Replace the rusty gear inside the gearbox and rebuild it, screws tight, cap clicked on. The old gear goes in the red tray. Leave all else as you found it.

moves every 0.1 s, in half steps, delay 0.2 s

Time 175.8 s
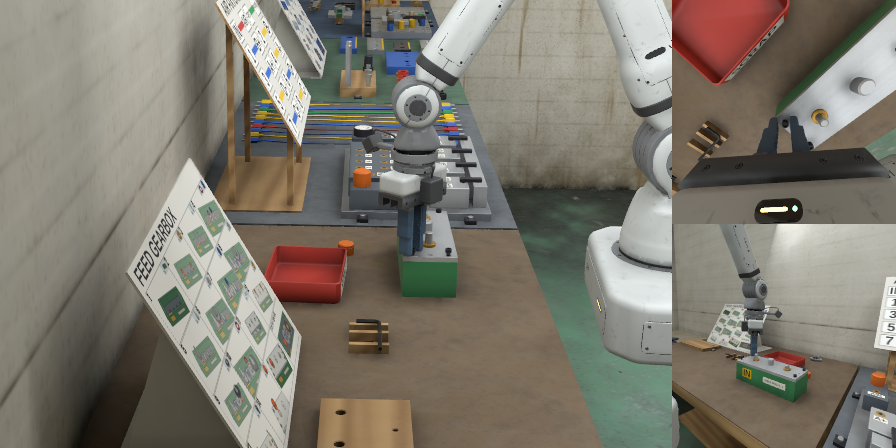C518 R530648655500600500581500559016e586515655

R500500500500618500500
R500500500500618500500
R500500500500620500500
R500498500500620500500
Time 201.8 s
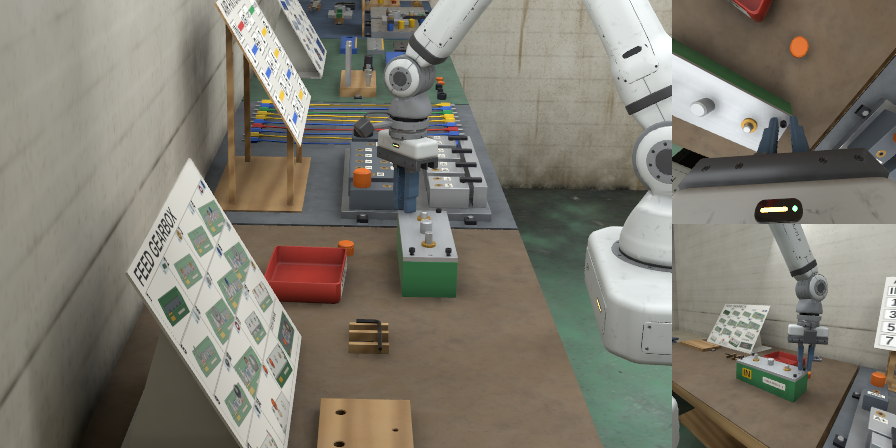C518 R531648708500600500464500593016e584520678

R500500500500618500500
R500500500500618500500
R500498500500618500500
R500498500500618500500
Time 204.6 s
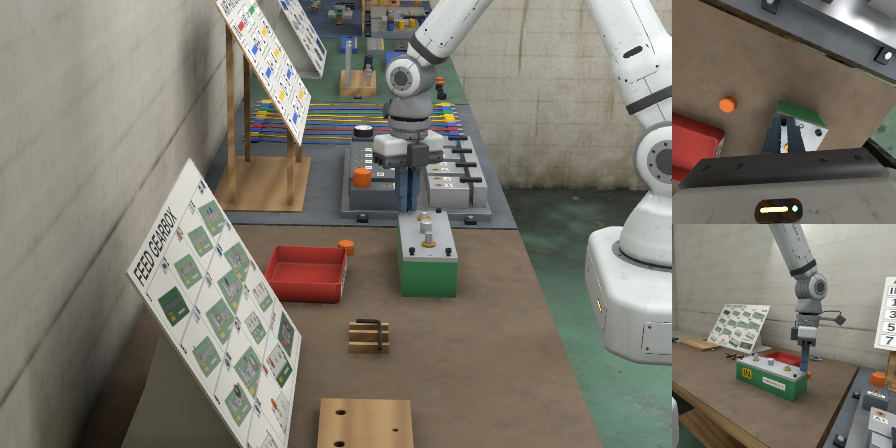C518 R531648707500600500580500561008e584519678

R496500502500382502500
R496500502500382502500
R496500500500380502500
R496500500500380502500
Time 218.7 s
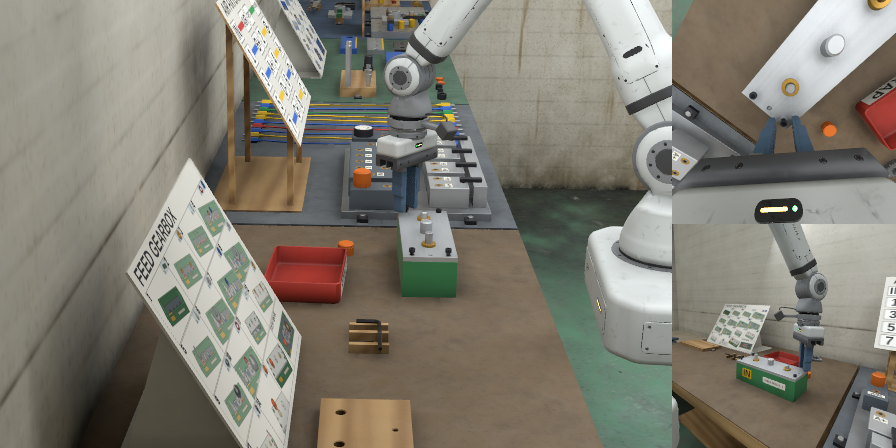C518 R531648708500600500433500426022e585519678

R502480500500522500500
R504486500500550500500
R506490500500578500500
R508492500500596500500
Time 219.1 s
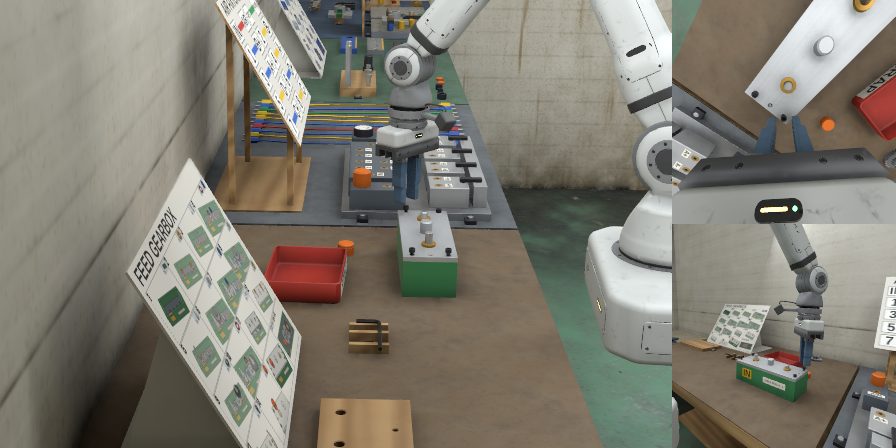C518 R531643708500600500424500435022e588517676

R508496500500606500500
R510498500500610500500
R510500500500612500500
R510500498500612500500
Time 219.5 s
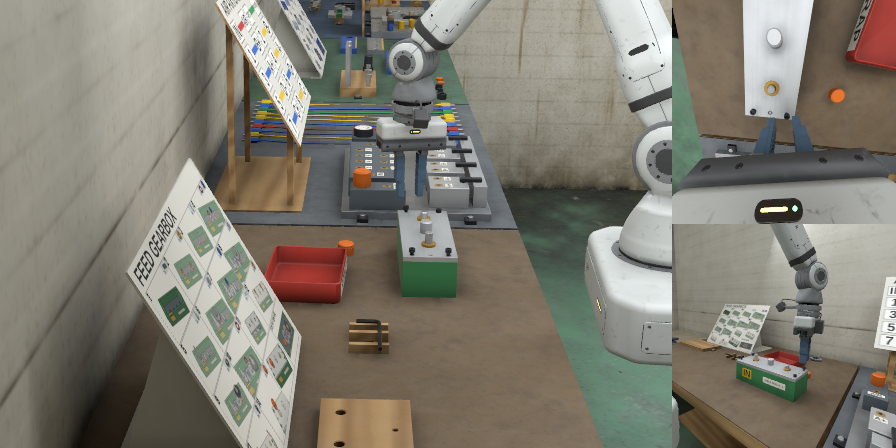C518 R533642708500600500400500503022e590517676

R510500498500612500500
R508500500500610500500
R508502500500610500500
R510502500500612500500
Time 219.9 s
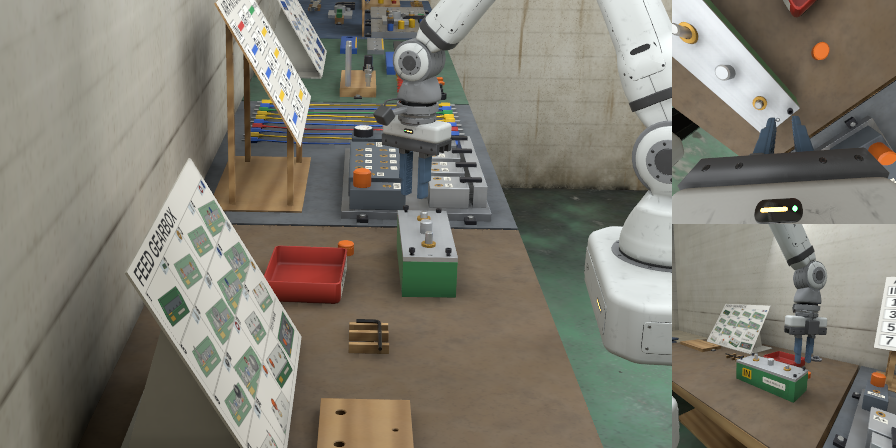C518 R535642707500600500436500577022e591516675

R510502498500612500500
R510502498500612500500
R510502500500610500500
R510502500500610500500
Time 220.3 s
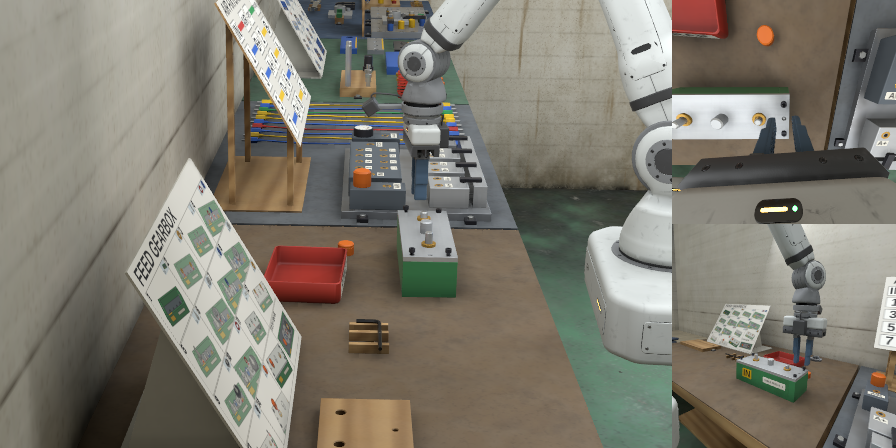C518 R537642707500600500514500599022e592516675

R510502500498612500500
R510504500498612500500
R510504500500612500500
R508502498500610500500
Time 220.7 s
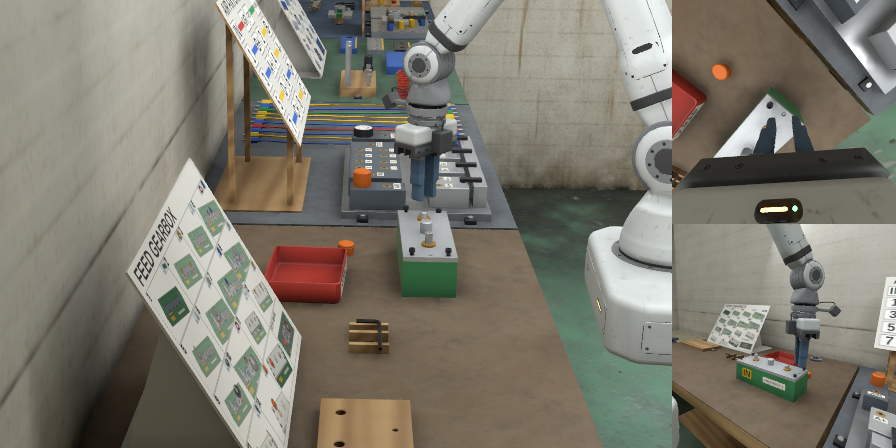C518 R539643707500600500583500555022e592515675

R508502498500610500500
R510504500500612500500
R510504500500612500500
R510504500500612500500
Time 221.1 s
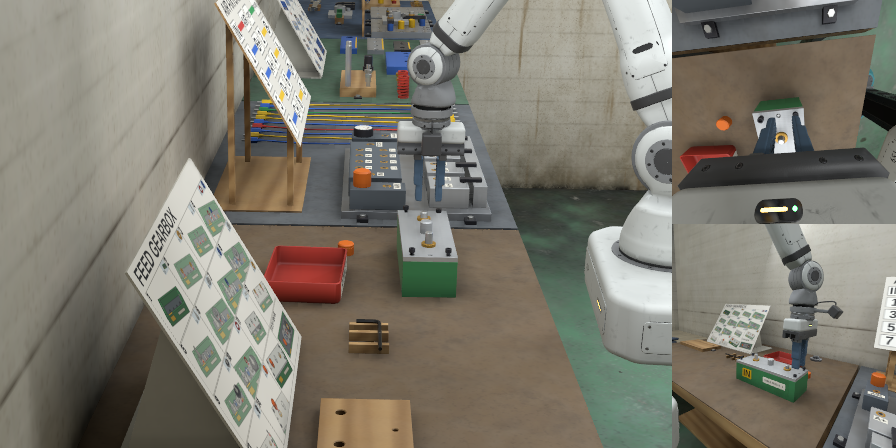C518 R541644707500600500597500475022e593515675

R510504500500610500500
R510502500500610500500
R508502498500610500500
R508504498500604500500
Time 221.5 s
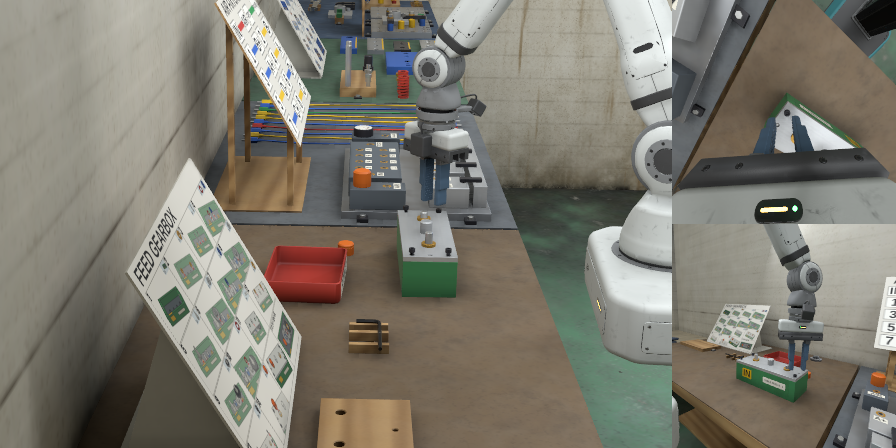C518 R543645707500600500546500411022e594515675

R506504500500590500500
R504502500500562500500
R502500500500534500500
R502500500
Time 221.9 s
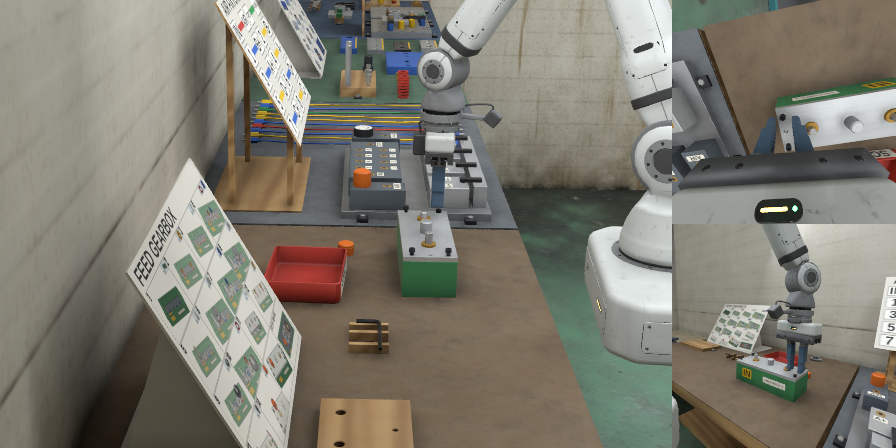C518 R545645707500600500476500403022e594515675

hold
R500500500500500500500
hold
hold
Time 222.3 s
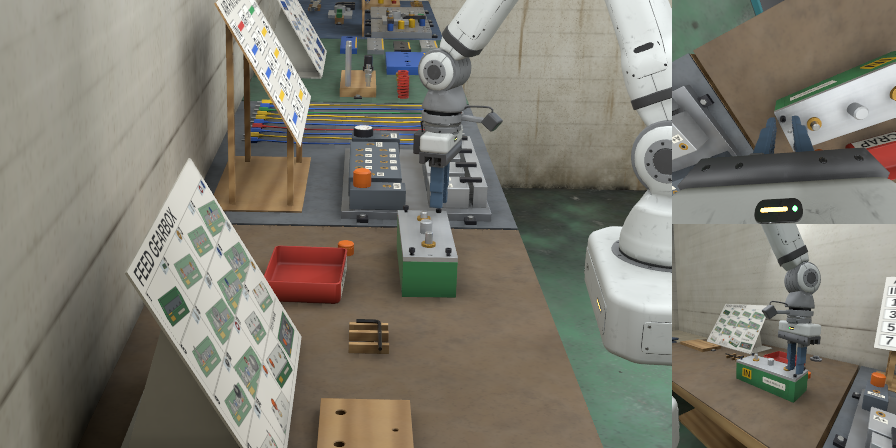C518 R545645707500600500467500406022e594515675

R500502502
R500506502
R500512502
R500516500
R500514500
R500508500
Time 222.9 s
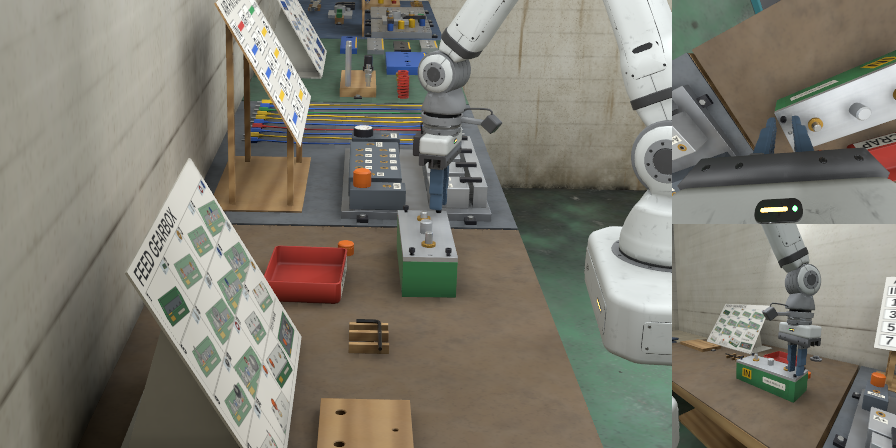C518 R545647707500600500467500406022e593516677

hold
R500500500
R500500500500500500478
hold
hold
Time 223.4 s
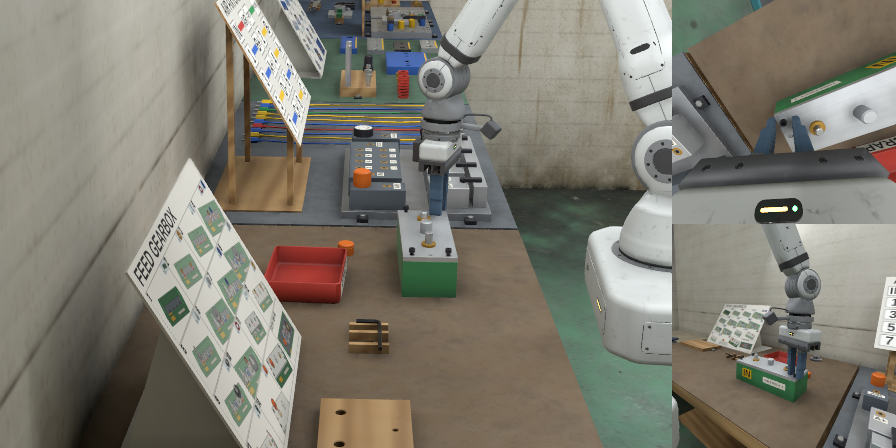C518 R545649707500600500467500406022e592516677

hold
hold
hold
hold
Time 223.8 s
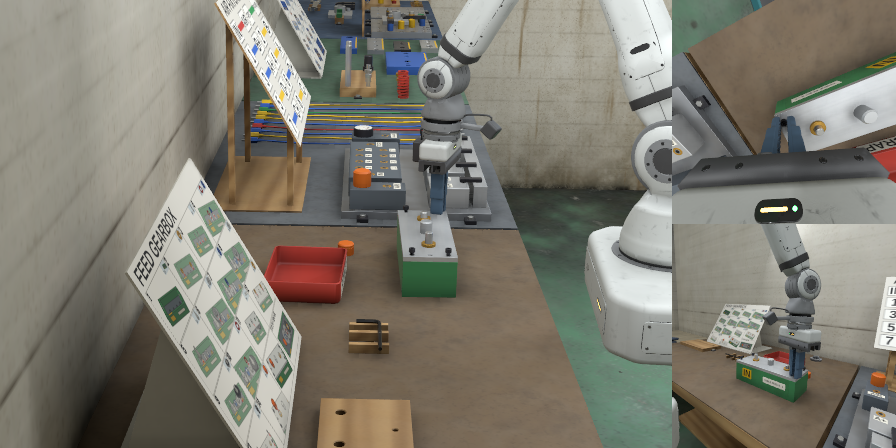C518 R545649707500600500467500406009e592516677

hold
R500500500500452500500
R500500500500402500500
R500500500500382500500
R500500500500382500500
R500500500500382500500
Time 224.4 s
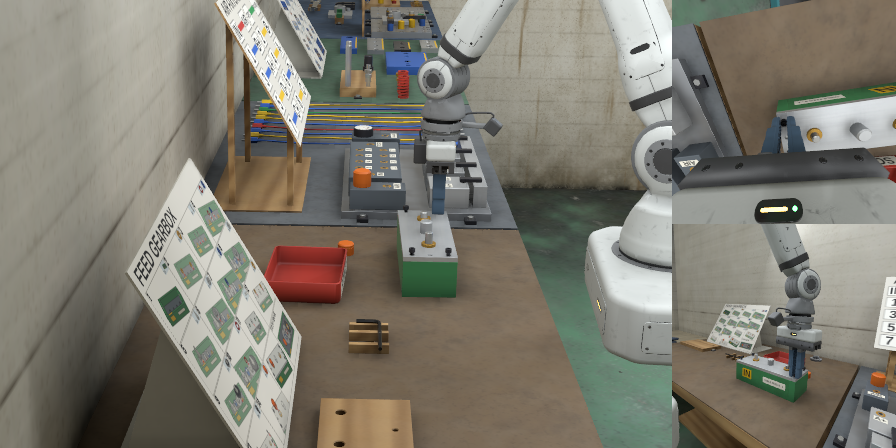C518 R545649707500600500513500401009e592516677

R500500502500382500500
R500500502500382500500
R498500502500382500500
R498500502500382502500
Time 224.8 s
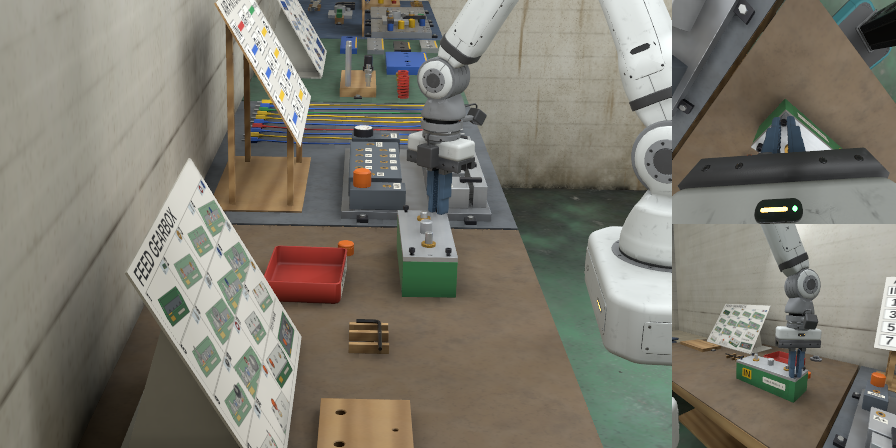C518 R545649707500600500586500448009e592516677

R498500502500382502500
R498500502500382500500
R496500502502380500500
R496500502502380502500
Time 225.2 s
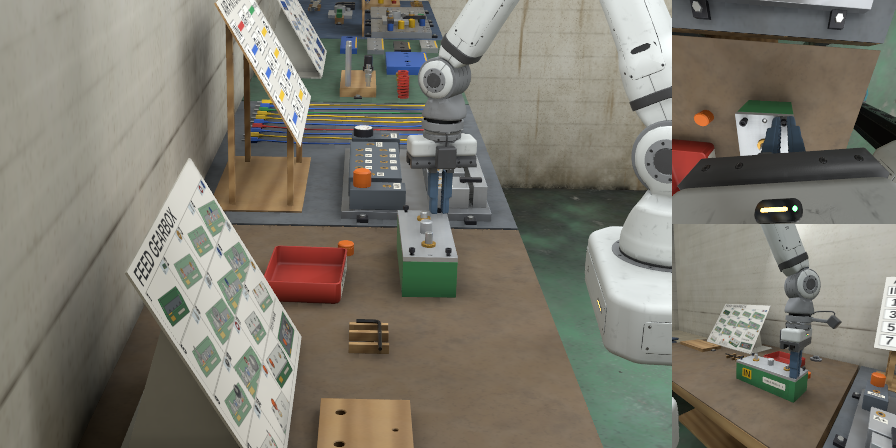C518 R545649707500600499594500534009e592516677

R496500502500382502500
R496500502500382500500
R496500502500382500500
R496500500500382502500
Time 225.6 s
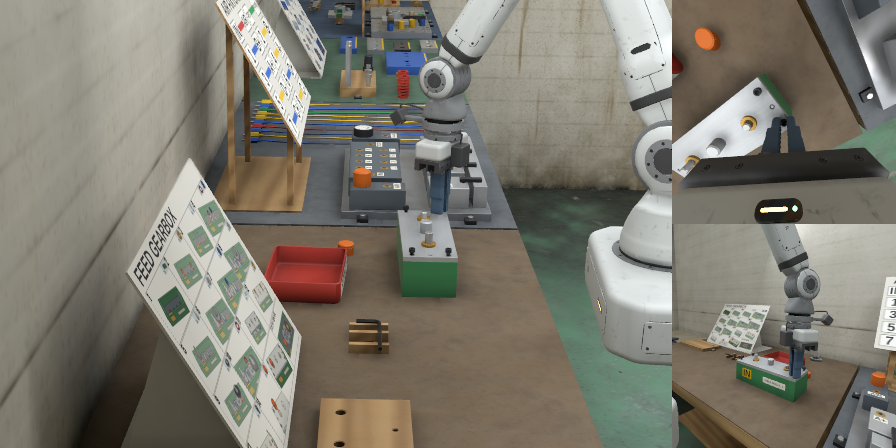C518 R546649707500600500532500595009e592516677

R494500500500382502500
R496500500500382502500
R496500500500382500500
R496500498500380500500
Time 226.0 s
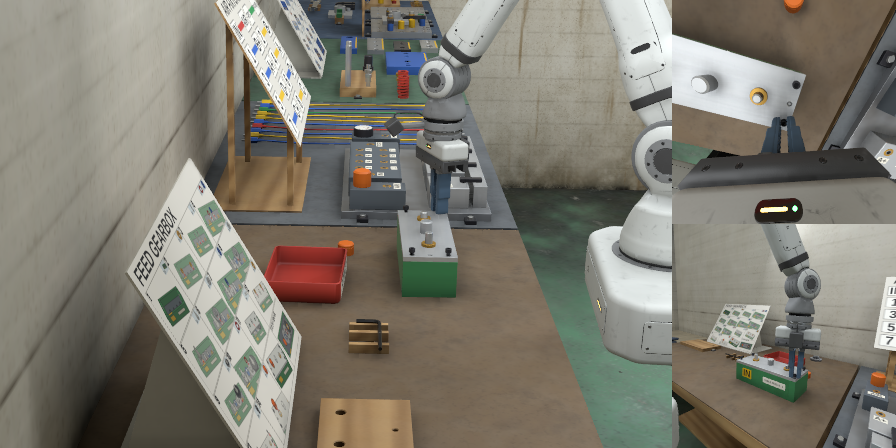C518 R545649707501600500446500584008e592516677

R496500498500380502500
R496500498500382502500
R496500498500382500500
R498500498500382500500
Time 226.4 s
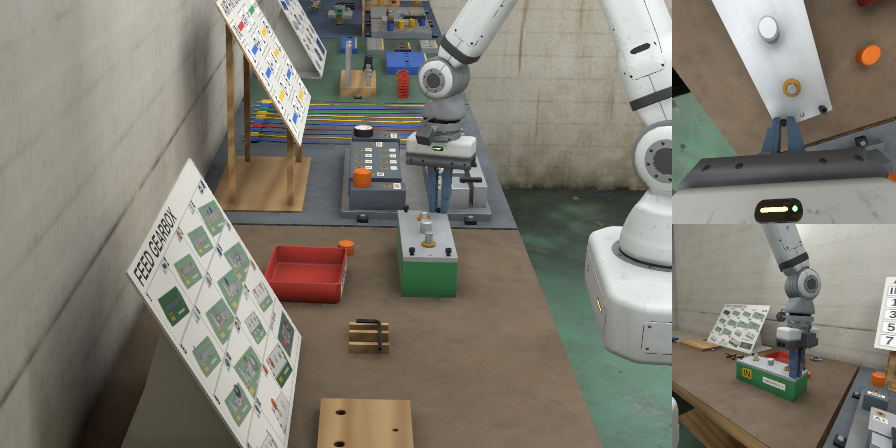C518 R545649708500600500401500510008e592516677

R498500498498390500500
R498500498498430500500
hold
hold
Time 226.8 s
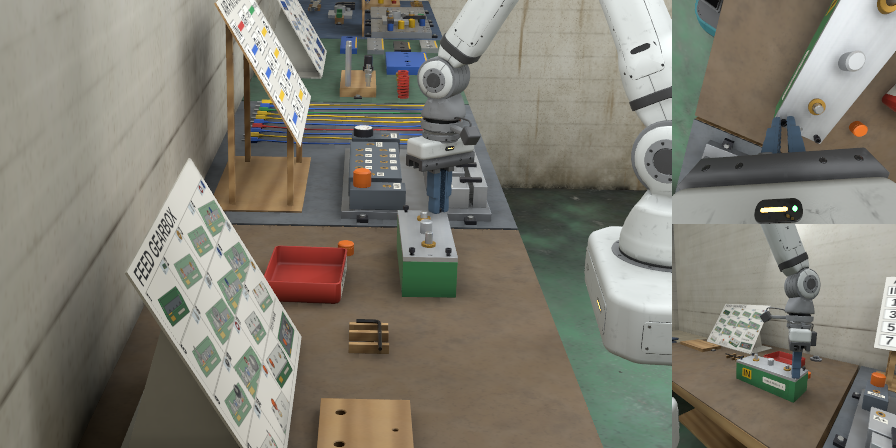C518 R545649707500600500425500434008e592516677

hold
R498500498500550500510
R498500498500600500507
R498500498500620502500
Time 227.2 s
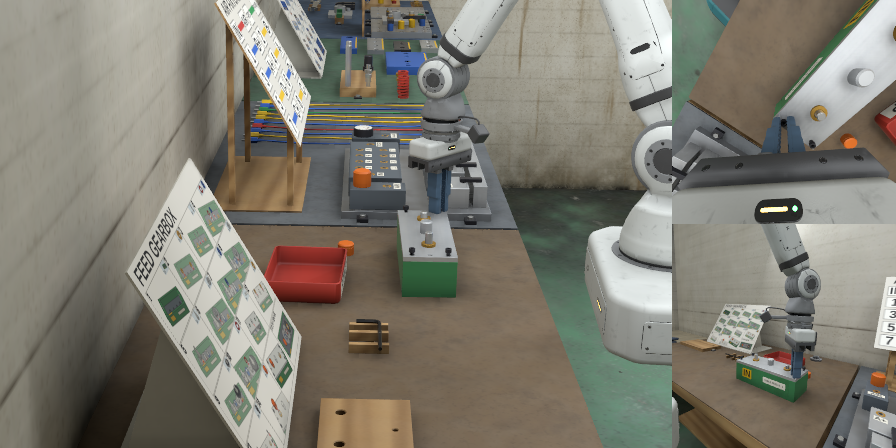C518 R545649707500600500425501434008e592516677

R500500500500620502500
R502500500500620500500
R500500500500618500500
R500500500500618500500
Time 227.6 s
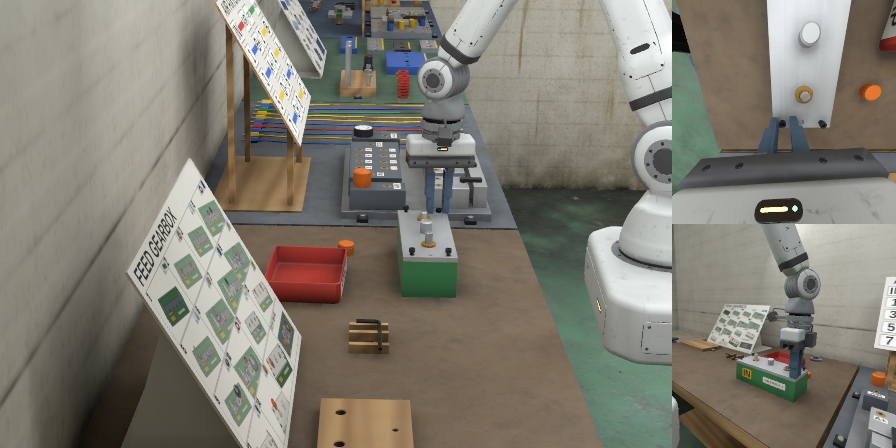C518 R545649707500600500401500516015e592516677

R500500500500618500500
R500500500500620500500
R500500500500620500500
R500498500498618500500
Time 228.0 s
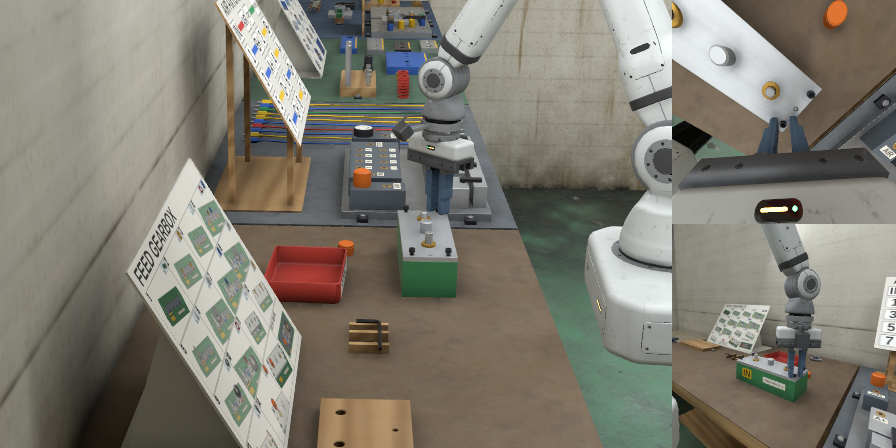C518 R545649707500600500451500587015e592516677

R500498500498618500500
R500500500500618500500
R500500500500618500500
R500500500500618500500
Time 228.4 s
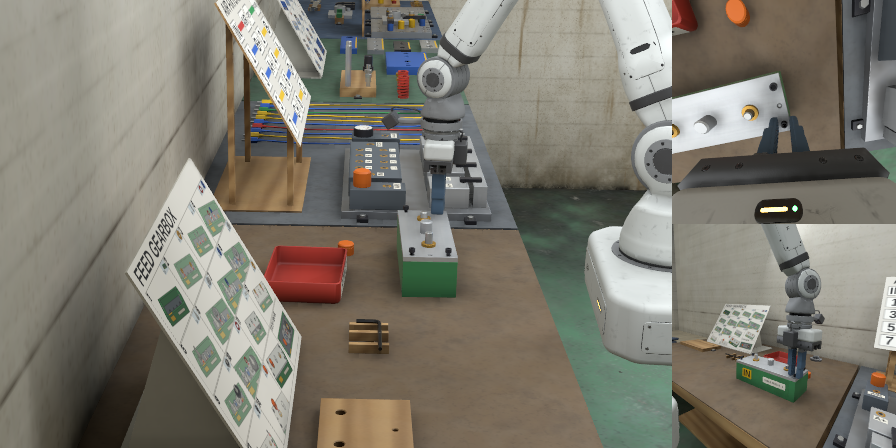C518 R545649707500600500537500593015e592516677

R500500500500620500500
R500500500500620500500
R500500500500618500500
R500500500500618500500
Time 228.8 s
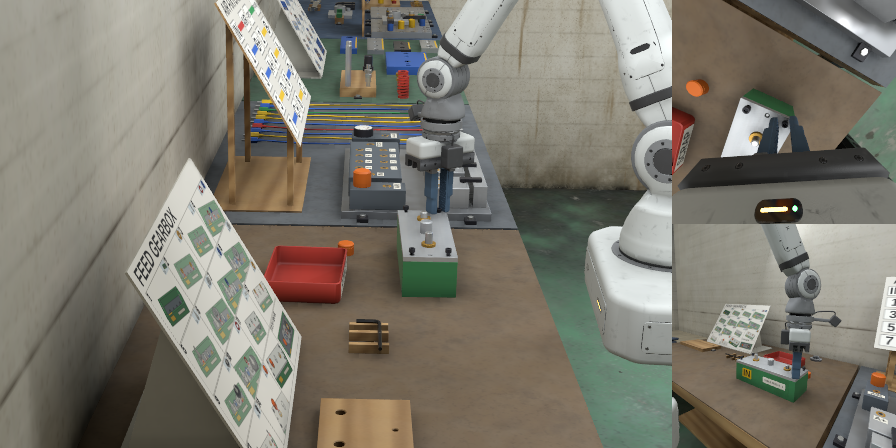C518 R545649707500600500596500528015e592516677

R500500500500618500500
R500498500500618500500
R502498500500620500500
R502500500500620500500
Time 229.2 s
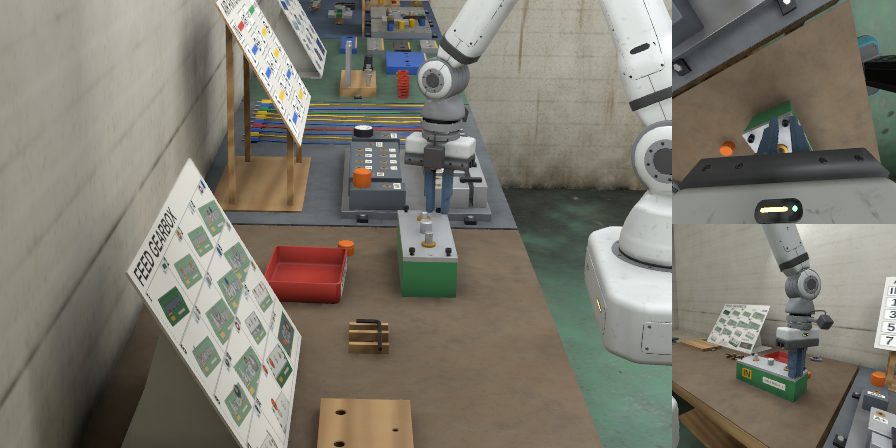C518 R545649707500600500582500443015e592516677

R500500500500618500500
R500500500500618500500
R500500500502602500484
R500500500502520500500
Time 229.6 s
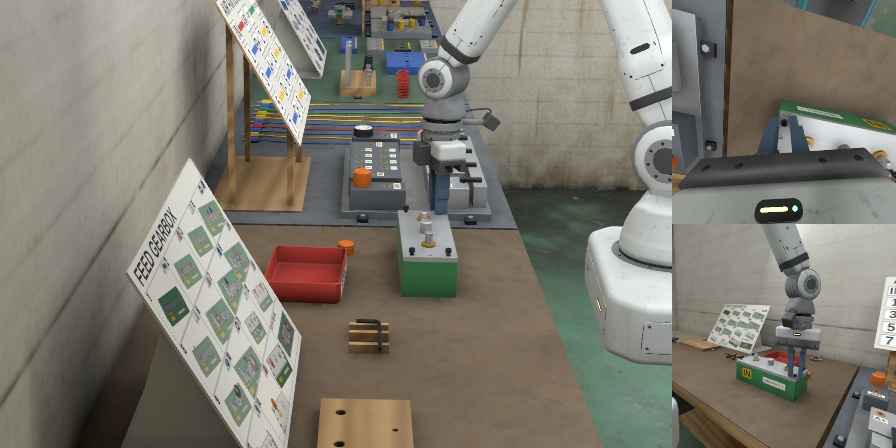C518 R545649707500600500507500400015e592516677

R500498500500430500500
R500498500500388500500
R500498500500382500500
R500498500500382500500
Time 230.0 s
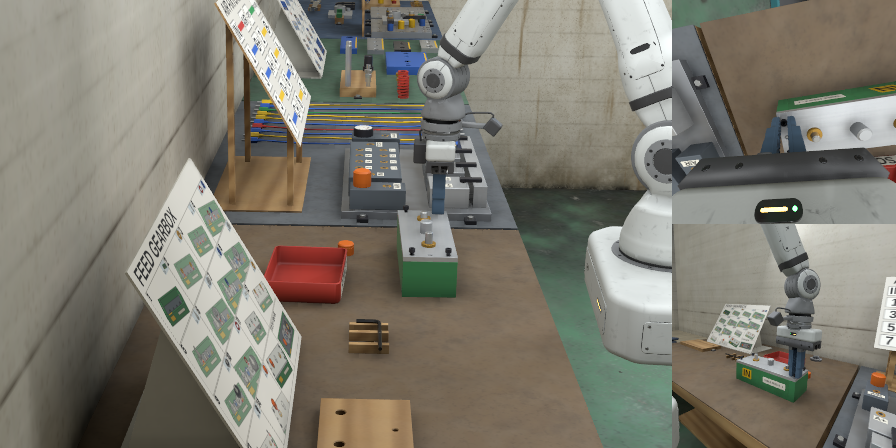C518 R545649707500600500512500401009e592516677

R500498502500380500500
R500498502500380500500
R498500502500382500500
R498500502500382500500
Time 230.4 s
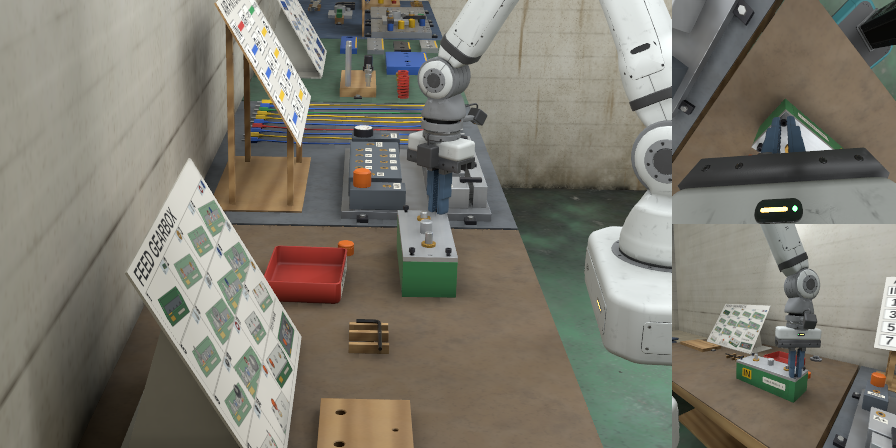C518 R545649707500600500585500448009e592516677

R498498502500382500500
R498498502500382500500
R496498502500380500500
R496500502500380500500
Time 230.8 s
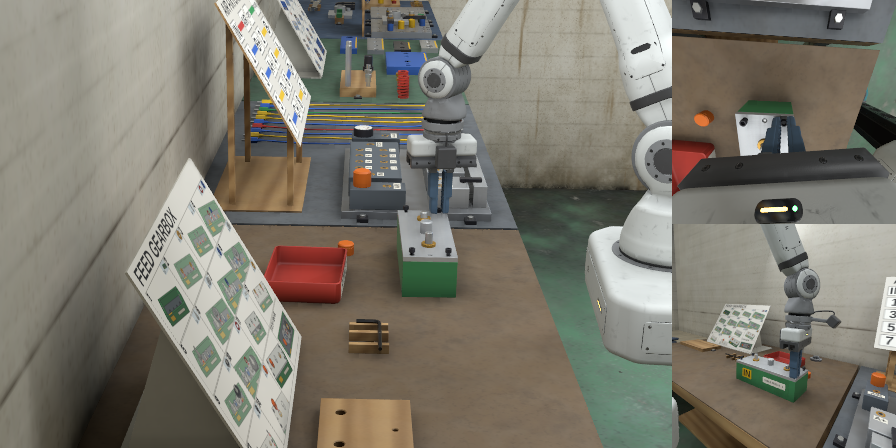C518 R545649707500600500594500534009e592516677

R496500502500382502500
R496500502500382502500
R496500502500382502500
R494498500500382502500
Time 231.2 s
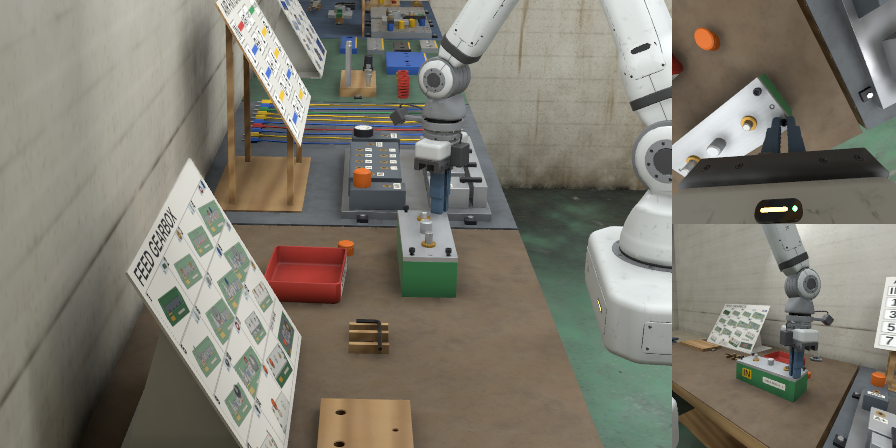C518 R546649707500600499532500595009e592516677

R494498500500380502500
R494500500500380502500
R496500500500382502500
R496500498500382502500
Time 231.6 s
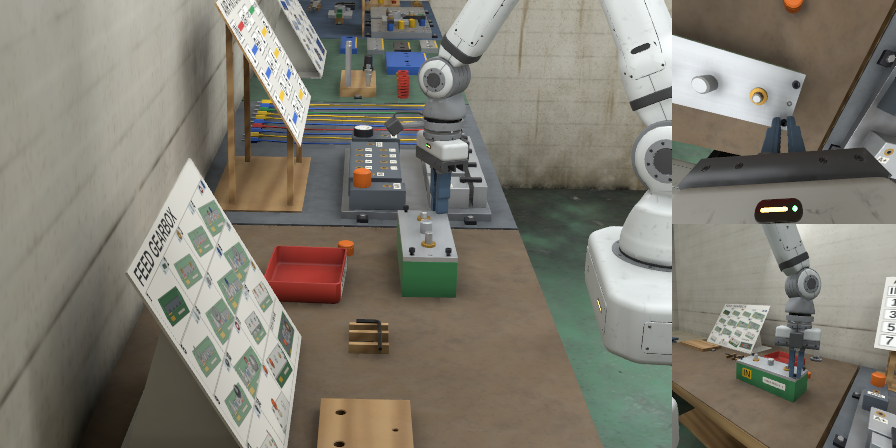C518 R545649707501600500446501584009e592516677

R496500498500382500500
R496498498500382500500
R496498498500380502500
R498498498500380502500
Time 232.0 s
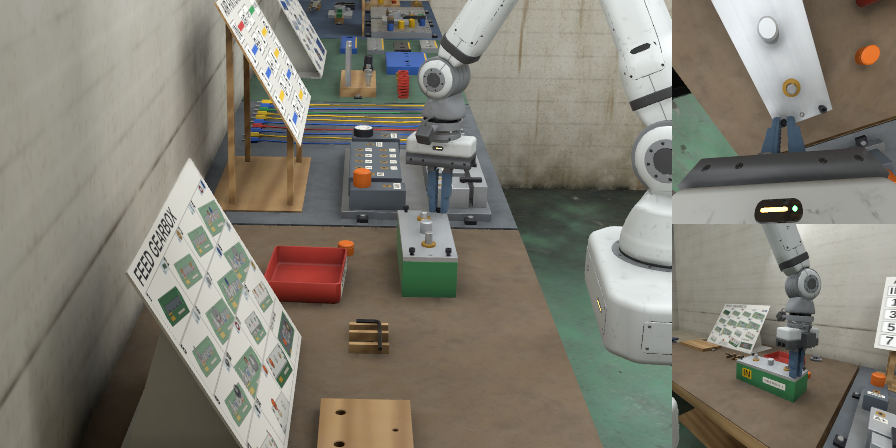C518 R545649708501600500401501511009e592516677

R498500498500390500500
R498500498500432500500
R498500498498476500500
hold
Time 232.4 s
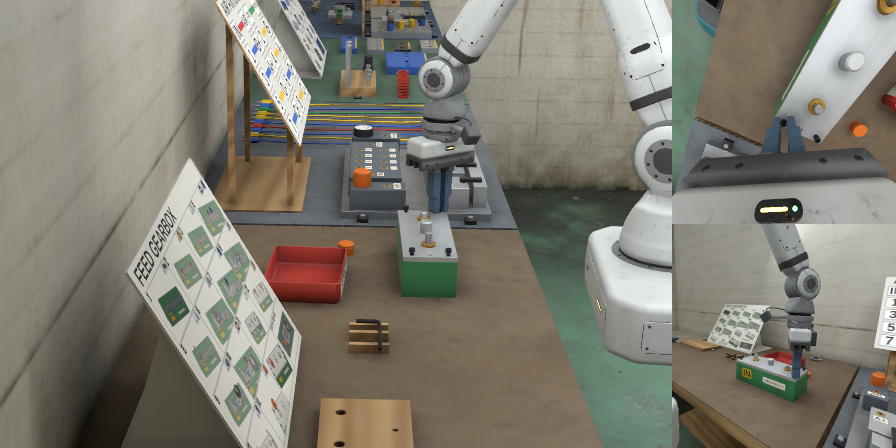C518 R545649707500600501425501434009e592516677

hold
R498500498500550500510
R498500498500600500507
R498500498500620502500
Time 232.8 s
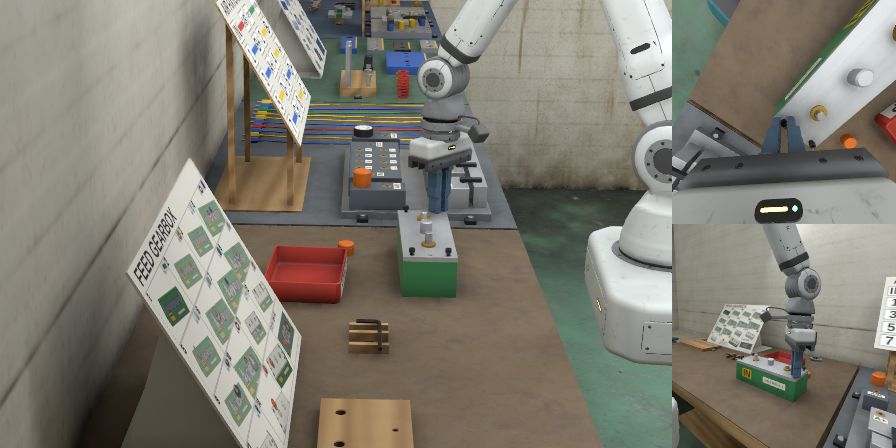C518 R545649707500600500425500434009e592516677

R500500500500620500500
R502498500500620500500
R500500500500618500500
R500500500500618500500
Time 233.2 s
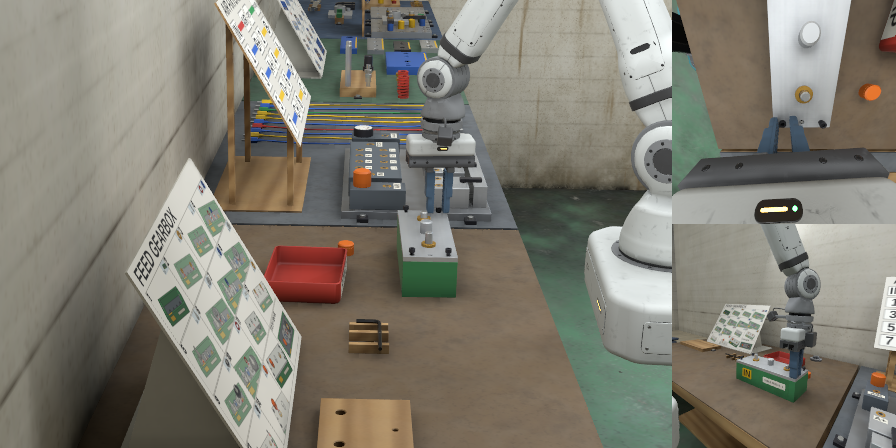C518 R545649707500600500401500516016e592516677

R500500500500620500500
R500500500500620500500
R500500500500618500500
R500500500500618500500
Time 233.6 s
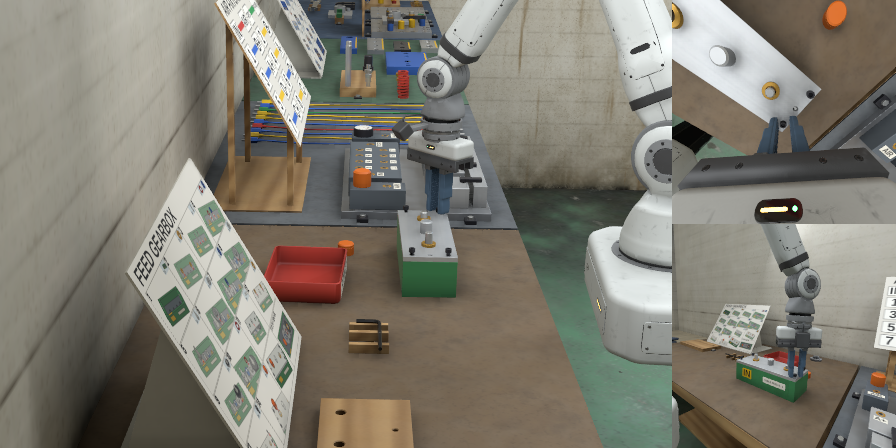C518 R545649707500600500451500587016e592516677

R500498500500618500500
R500498500500618500500
R500500500500618500500
R500500500500618500500
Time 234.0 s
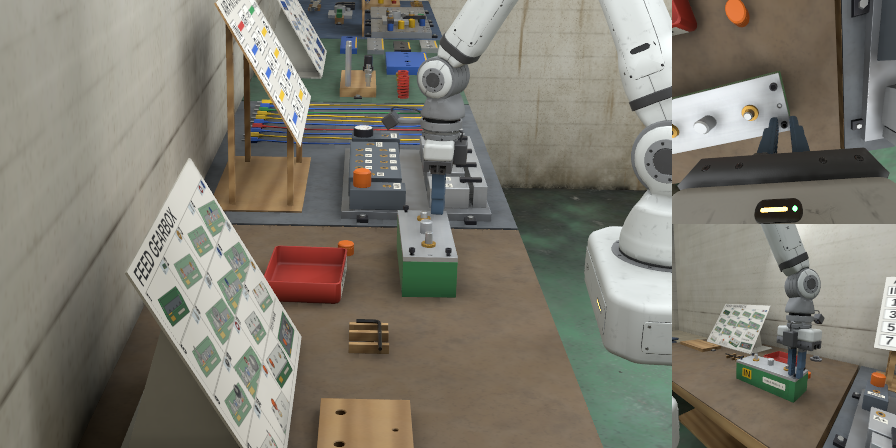C518 R545648707500600500537500593016e592516677

R500500500500620502500
R502500500500620502500
R502500500500618500500
R500500500500618500500
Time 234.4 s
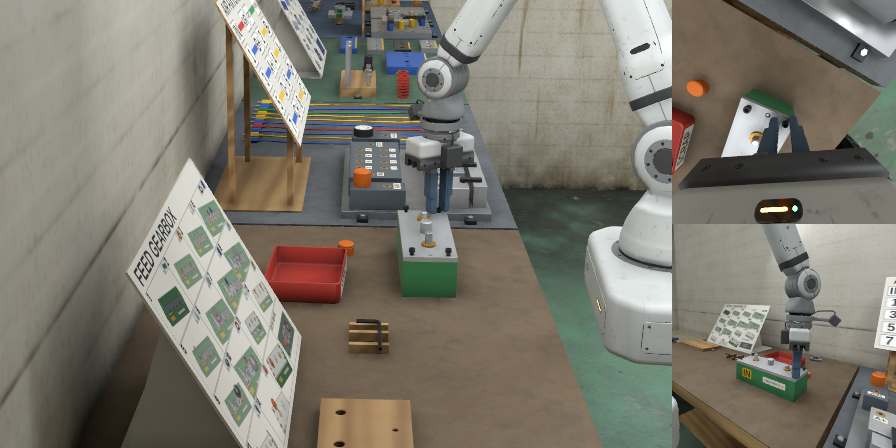C518 R545649707500600500596500528016e592516677

R498500500500618500500
R500498500500618500500
R500498500500620502500
R500500500500620502500
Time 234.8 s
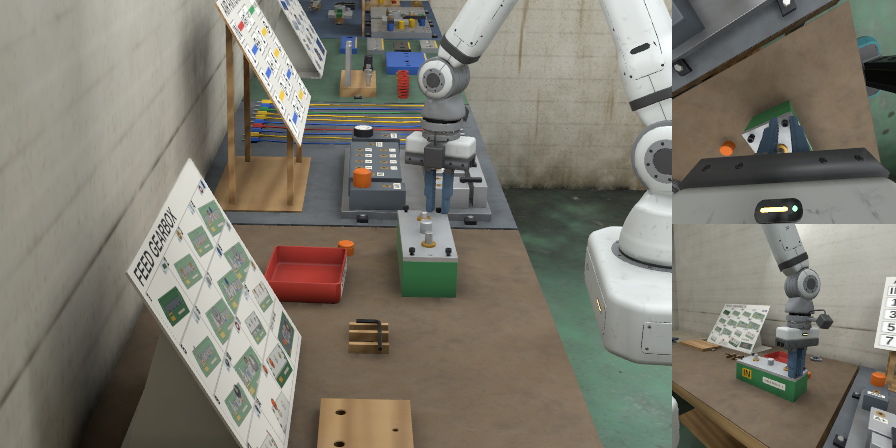C518 R545649707500600500582500443016e592516677

R500500500500618500500
R500500500500618500500
R500500500500602500484
R502500500500520500500
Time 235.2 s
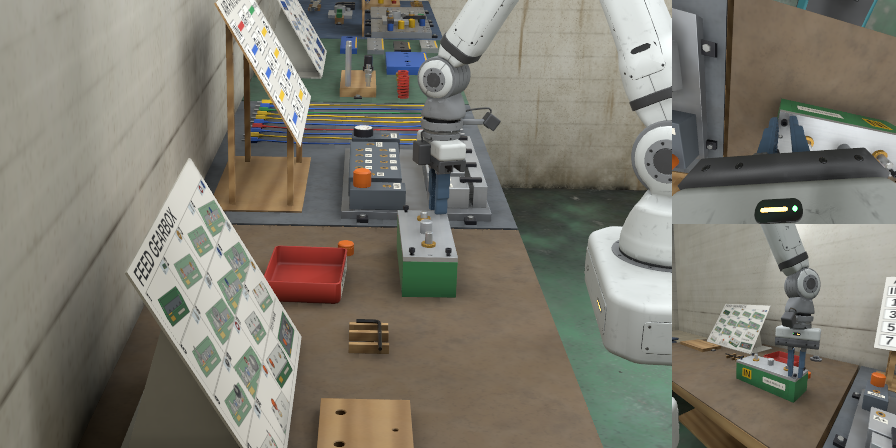C518 R545649707500600500507500400016e592516677

R500500500500430500500
R500500500500388500500
R500500500500382500500
R500500500500382500500
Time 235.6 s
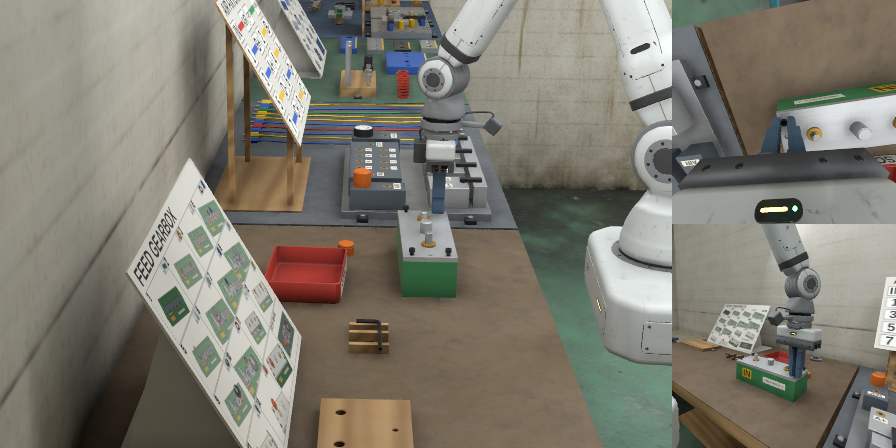C518 R545649707500600500512500401009e592516677

R500500502500380500500
R500500502500380500500
R500500502500382500500
R498500502500382500500
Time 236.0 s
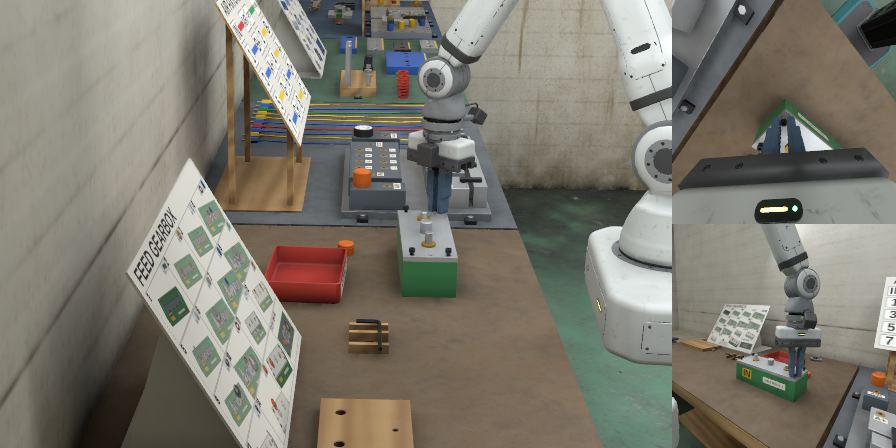C518 R545649707500600500585500448009e592516677

R498500504500382500500
R498500504500382500500
R496500504500380500500
R496500502502380502500
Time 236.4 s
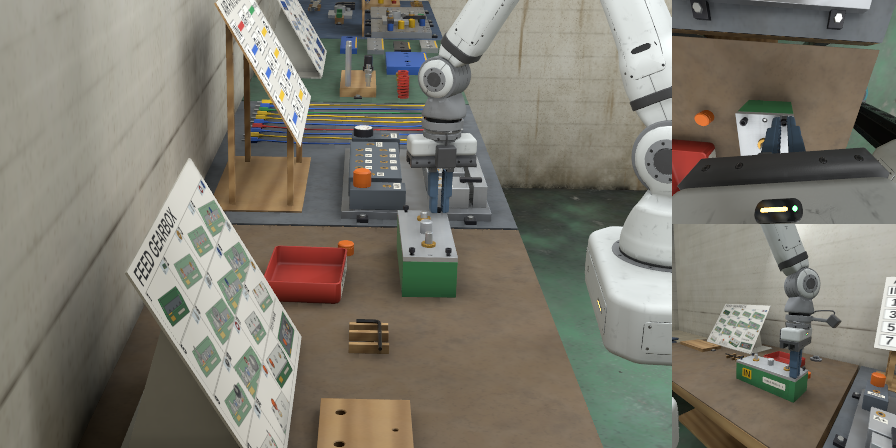C518 R545648707500600499594500534009e592516677

R496500502502382502500
R496500502500382502500
R494500502500382500500
R494500500500382500500
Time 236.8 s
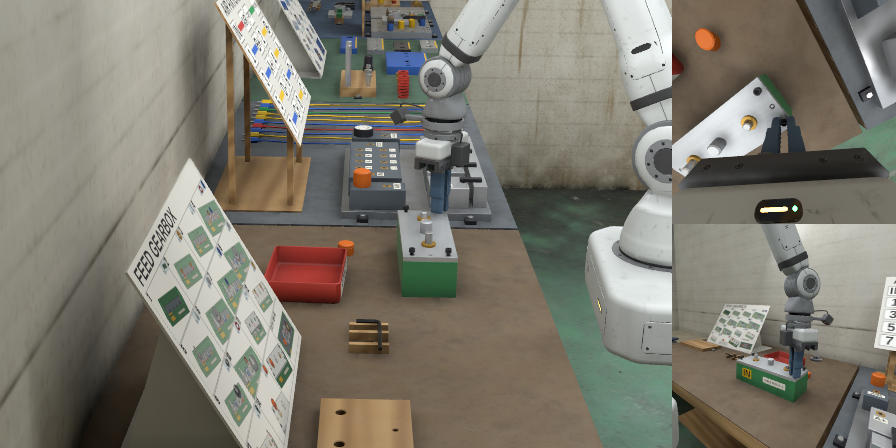C518 R546648707500600500532500595009e592516677

R494500500500380502500
R494500500500380502500
R494500498500382502500
R496500498500382502500
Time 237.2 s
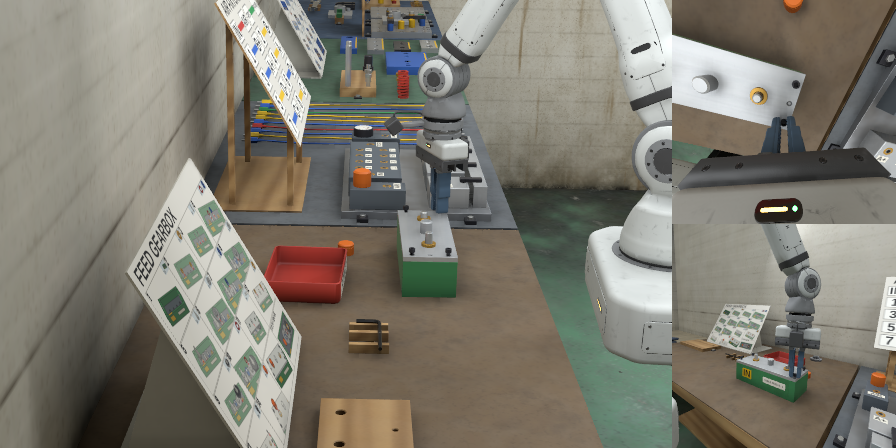C518 R546648707501600500446500584009e592516677

R496500498500380502500
R496500498498380500500
R496500498498382500500
R498500498500382500500
